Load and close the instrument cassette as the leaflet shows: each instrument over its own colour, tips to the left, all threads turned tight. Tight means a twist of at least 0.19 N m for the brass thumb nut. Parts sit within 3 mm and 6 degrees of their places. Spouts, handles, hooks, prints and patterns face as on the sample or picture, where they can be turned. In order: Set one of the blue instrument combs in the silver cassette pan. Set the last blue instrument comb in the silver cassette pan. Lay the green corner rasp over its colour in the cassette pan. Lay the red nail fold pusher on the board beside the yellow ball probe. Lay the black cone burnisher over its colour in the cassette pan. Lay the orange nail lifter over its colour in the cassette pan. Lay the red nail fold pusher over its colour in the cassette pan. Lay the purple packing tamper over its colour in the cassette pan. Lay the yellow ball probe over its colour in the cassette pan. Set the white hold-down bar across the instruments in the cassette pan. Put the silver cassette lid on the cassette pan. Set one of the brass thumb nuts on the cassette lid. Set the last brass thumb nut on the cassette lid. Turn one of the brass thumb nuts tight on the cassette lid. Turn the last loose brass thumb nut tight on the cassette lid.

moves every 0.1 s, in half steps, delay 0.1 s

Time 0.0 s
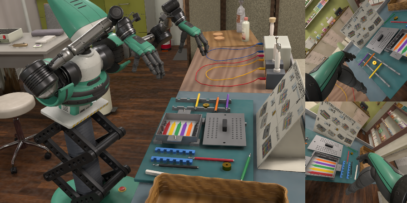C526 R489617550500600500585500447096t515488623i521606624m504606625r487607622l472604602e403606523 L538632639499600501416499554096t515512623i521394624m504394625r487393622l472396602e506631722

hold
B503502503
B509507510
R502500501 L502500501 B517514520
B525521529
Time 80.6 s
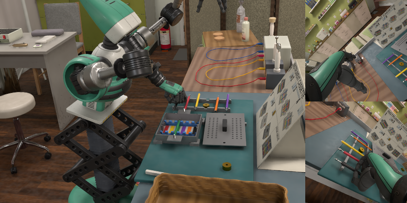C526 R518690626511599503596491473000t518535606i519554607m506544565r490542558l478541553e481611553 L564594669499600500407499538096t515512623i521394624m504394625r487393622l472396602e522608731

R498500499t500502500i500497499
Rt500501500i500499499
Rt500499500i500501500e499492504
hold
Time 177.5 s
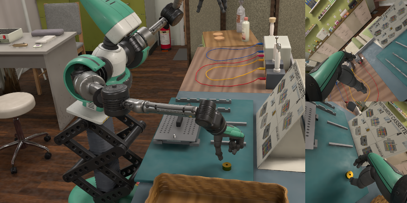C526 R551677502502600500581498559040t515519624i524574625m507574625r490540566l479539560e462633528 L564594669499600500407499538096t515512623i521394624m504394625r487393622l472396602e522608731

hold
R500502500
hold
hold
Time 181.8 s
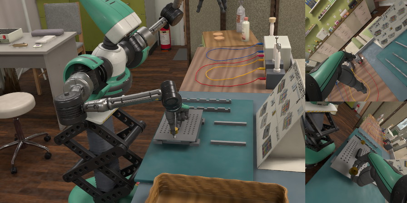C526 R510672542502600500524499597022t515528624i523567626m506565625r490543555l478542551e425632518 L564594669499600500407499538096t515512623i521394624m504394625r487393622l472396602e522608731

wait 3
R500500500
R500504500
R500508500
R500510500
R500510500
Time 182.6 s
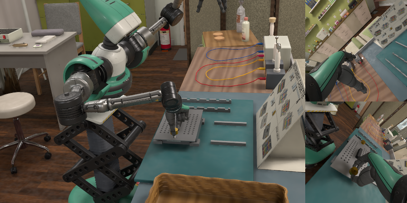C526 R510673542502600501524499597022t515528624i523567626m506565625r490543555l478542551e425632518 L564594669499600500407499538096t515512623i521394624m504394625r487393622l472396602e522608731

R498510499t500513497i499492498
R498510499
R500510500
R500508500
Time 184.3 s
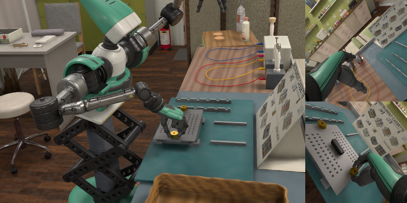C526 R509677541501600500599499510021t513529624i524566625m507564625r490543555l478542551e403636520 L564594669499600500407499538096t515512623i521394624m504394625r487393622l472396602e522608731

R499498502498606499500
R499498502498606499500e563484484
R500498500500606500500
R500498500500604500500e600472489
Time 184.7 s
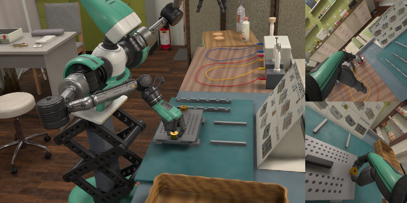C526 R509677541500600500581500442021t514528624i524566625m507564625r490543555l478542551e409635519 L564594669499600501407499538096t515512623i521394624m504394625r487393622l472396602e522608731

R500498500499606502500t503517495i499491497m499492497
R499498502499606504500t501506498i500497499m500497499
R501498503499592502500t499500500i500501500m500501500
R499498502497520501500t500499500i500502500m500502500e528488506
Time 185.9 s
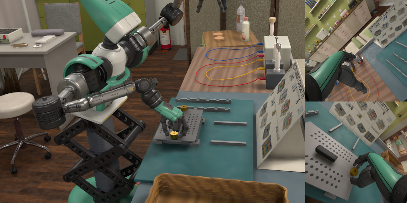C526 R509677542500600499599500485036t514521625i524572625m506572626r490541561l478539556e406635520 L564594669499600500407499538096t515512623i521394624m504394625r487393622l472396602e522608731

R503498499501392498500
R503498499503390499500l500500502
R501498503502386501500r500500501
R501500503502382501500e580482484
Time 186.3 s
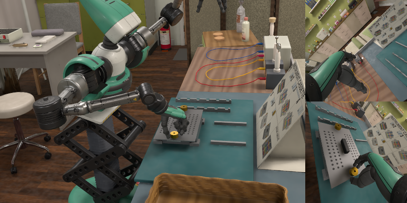C526 R510676542501600499583499556036t514521625i524573625m506572626r490540565l478539559e407636519 L564594669499600500407499538096t515512623i521394624m504394625r487393622l472396602e522608731

R501500503500382500500
R502498501501382498500
R499498502500382500500
R499500502500382500500
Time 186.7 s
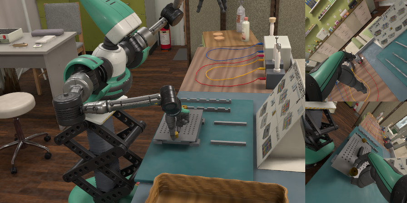C526 R510676542503600501516499599036t514521625i524573625m506572626r490540566l478539560e424633518 L564594669499600500407499538096t515512623i521394624m504394625r487393622l472396602e522608730

R499500502497382501500t501502500m500499500e607490517
R499500504497382501500t501506500i500496500m500495500
R497500501497382501500e580486525
R497500501499410502500t500505500i500496500m500494500
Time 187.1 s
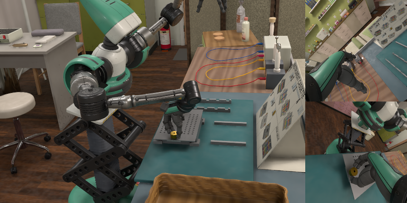C526 R510676543503600502440500580031t515524625i524571625m506570626r490540566l478539560e443631520 L564594669499600500407499538096t515512623i521394624m504394625r487393622l472396602e522608730

R498498499497452501500t499500500i500496501m500494500
R498500499497486501500i500496501m500494500
R498500499i500495500m500494500
Ri500492499m500499499
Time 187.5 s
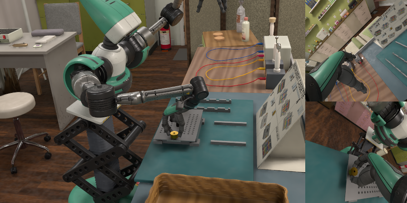C526 R510676543502600502418500557025t515524625i524566626m506564626r490540566l478539560e450630523 L564594669499600500407499538096t515512623i521394624m504394625r487393622l472396602e522608731

Rt500509498i499495498m500497498l501500499
Rt501518496i498493498m499493497r500500497l501500497
R501500498500528500500t502525492i498489496m499489495
R501500498500570500500t502518495i498491497m500492497r500500497l501500497
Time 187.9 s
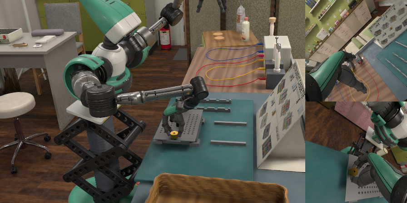C526 R509676543502600502418500558023t515526625i524564626m506563625r490540565l479539559e450630523 L564594669499600500407499538096t515512623i521394624m504394625r487393622l472396602e522608731

R499500497500604500500r500500497l501500497e433506478
R499500497500616500500i498490497m500492497
R499500497500618500500t502520494m499490496r500500497l500500498
R499500497500618500500t503522493i498488496r500500497l500500498
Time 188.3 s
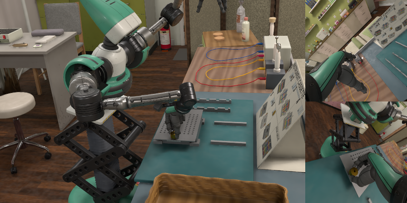C526 R510676542502600501465500594022t515526624i524564625m506562625r490540561l479539555e440631519 L564594669499600500407499538096t515512623i521394624m504394625r487393622l472396602e522608730

R499500497501618498500t503523492m500489495l500500498
R497500497501618498500t503523493r500501498l500501498
R497498497501618498500
R496500499500618500500
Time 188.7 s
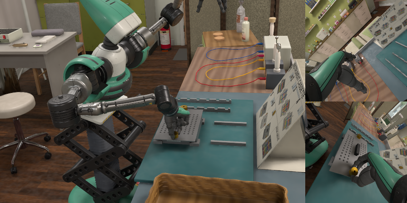C526 R510676542501600500553499585021t515527624i524565625m506563625r490540558l479540552e419634518 L564594669499600500407499538096t515512623i521394624m504394625r487393622l472396602e522608730

R496500499500616500500i498487496m499488495r499501499l500501499
R496500499498612499500
R496500499499610497500
R497500501499608497500t503522493r500501499l500501499
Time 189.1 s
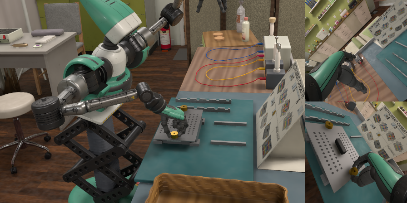C526 R509677541500600499598500522021t515527624i524565625m506563625r490541557l478541551e405636520 L564594669499600500407499538096t515512623i521394624m504394625r487393622l472396602e522608730

R497500501500608500500
R497500501500612500500e556484486
R497500501498616499500
R497498501497618501500e610464489
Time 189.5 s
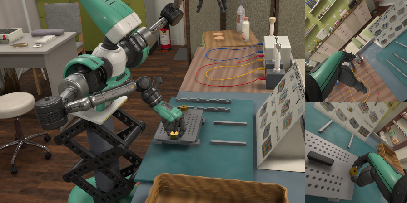C526 R509677541500600501586500449021t515527624i524565626m506562625r490542556l478542551e408636519 L564594669499600501407499538096t515512623i521394624m504394625r487393622l472396602e522608730

R499500502499620502500t501515496i498491498m500493497r500501500
R499498502499620502500t500503499i500498499m500498499r500501500
R499500502497592501500t500499500i500501500m500501500r500499500
R499500502497510501500t500499500i500502500m500502500r500499500
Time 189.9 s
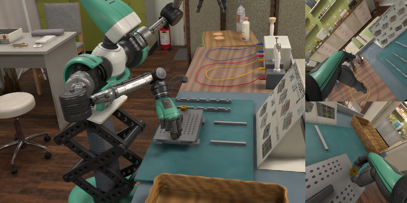C526 R509677541500600501522501402023t515526624i524565626m506563625r490543556l478542551e429630518 L564594669499600501407499538096t515512623i521394624m504394625r487393622l472396602e522608731

R500498500497432501500t500499500i500502500m500502500
R498498499500390500500t501498500i500503500m500502500
R500498500500382500500t501494500i500506500m500508500r500499502l500499501
R500500500500380500500t500496500m500509500r500499506l501498505
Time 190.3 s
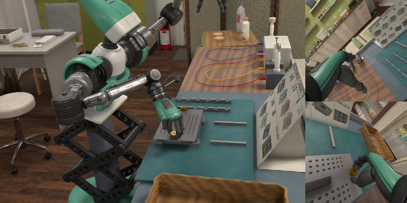C526 R509677541499600500561501421028t515524624i524568626m506566625r490542556l478542551e423632518 L564594669499600500407499538096t515512623i521394624m504394625r487393622l472396602e522608731

R503500499498382499500t500498500m500506500l500499504
R501500498501386498500m500501500l501498504
R501498498501392498500i499500500r500500502l500499504
R500498500501394498500r500500502l501499504
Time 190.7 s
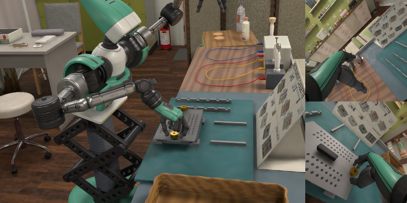C526 R509677542500600499599500489037t515521624i524573626m506573625r490541562l478539556e405636520 L564594669499600500407499538096t515512623i521394624m504394625r487393622l472396602e522608731

R502498501501392498500r500500502
R502500501503388499500r500500502
R504500501502386501500r500500502l500500501e565490485
R501500503502382501500
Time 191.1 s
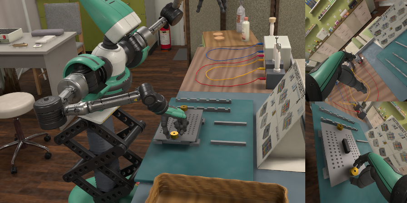C526 R509677542501600499580499560037t515521624i523573626m506572625r490541564l479539559e407636519 L564594669499600500407499538096t515512623i521394624m504394625r487393622l472396602e522608731

R501498503500382500500e595480490
R501500503500382500500
R502498501500382500500
R499498502500380500500
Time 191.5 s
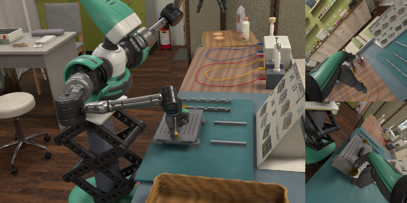C526 R510676542502600501513499599037t515521624i523573626m506572625r490541565l479539560e425633518 L564594669499600500407499538096t515512623i521394624m504394625r487393622l472396602e522608730

R497500503499382502500t500502500i500498500m501499500e598490518
R497500503497382501500t500505500i500494500m501495500
R499500504497384501500m500495500e582486525
R499502502497418501500t500504500i500494500m500495500
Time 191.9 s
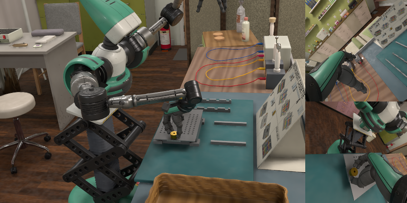C526 R509676542502600502436500577031t515524624i523569626m507569625r490541565l479539560e444631521 L564594669499600500407499538096t515512623i521394624m504394625r487393622l472396602e522608730

R500500500497462501500t500499500i500494500m500495500
Ri500494500m500495500
R498500499i500499499m500495500
Rm500498500
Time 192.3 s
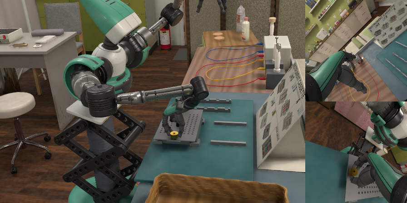C526 R509676543502600502418500558026t515523625i524565626m506564625r490541565l479539560e451630523 L564594669499600500407499538096t515512623i521394624m504394625r487393622l472396602e522608730

R501502498500516500500t500509498i499493498m500497498l500500499
R501500498500556500500t501517496i499489498m499494497r500500497l501500497
R499500496500594500500t501514497i499490498e439506480
R499500496500614500500t502515496i499489497m500493497r500500497l501501497
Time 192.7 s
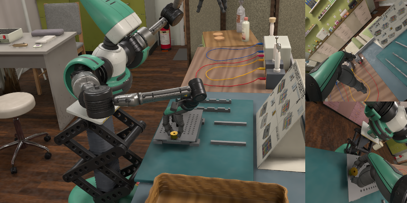C526 R510676543502600501434500575022t514526624i524564626m506563625r490541564l479539558e448631522 L564594669499600500407499538096t515512623i521394624m504394625r487393622l472396602e522608730

R499500496500620500500t503517495i498488496m500493497r500500497l501500497
R499500496500620500500t504519495i498487496m500491497l500500498e397508484
R498498495501620498500t505521494i497486495m499490496r500500497l500500498
R497498497501620498500r500500497l500500498
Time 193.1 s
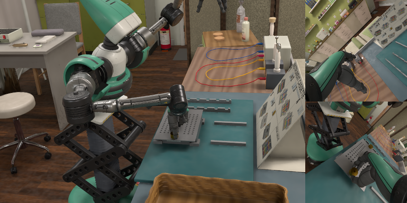C526 R510676542501600500509500600021t514526624i524564626m506562625r490541561l479539555e431632518 L564594669499600500407499538096t515512623i521394624m504394625r487393622l472396602e522608731

R497500497501620498500l500501498
R497500497500618500500m500491496r500501498l500501498
R497500497501618498500
R496500499501614498500
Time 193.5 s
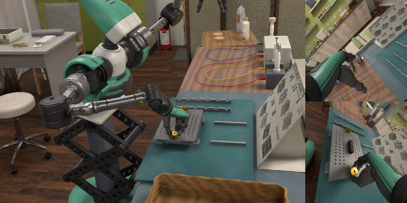C526 R510677542501600499579500562021t515527624i523564626m505562625r491541558l479540552e412635518 L564594669499600500407499538096t515512623i521394624m504394625r487393622l472396602e522608731

R496500501499610497500i498485495r499501499l500501499
R496500501498608499500
R496500501500608500500
R496500501500612500500r500501499
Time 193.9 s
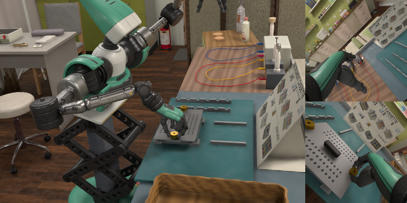C526 R509677541500600499600500491021t515527624i524564626m506562625r490542557l478541551e403636520 L564594669499600500407499538096t515512623i521394624m504394625r487393622l472396602e522608730

R497498503500616500500e574480484
R497500503498618499500
R499498504498620499500t502517495i498487496m500494497e620464492
R499500504500620500500t501507499i499495499m500498499
